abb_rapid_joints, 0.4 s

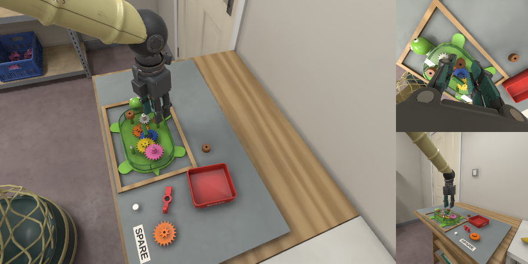R joints 147 -4 4 92 1 -54 166, 794 -149 105, 1 0 -100, 33 -95 1, 35. Torso joints 462. Camera 668 -559 594, 32 49 -81, 88 -48 6
MoveAbsJ [147.1,-3.7,4.4,92.5,0.6,-54.1,166.3], vmax, fine, tool0;
g_MoveTo 34.6;
Set_torso [461.9];

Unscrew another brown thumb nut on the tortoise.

MoveAbsJ [147.1,-6.2,2.0,92.8,4.9,-53.7,168.3], vmax, fine, tool0;
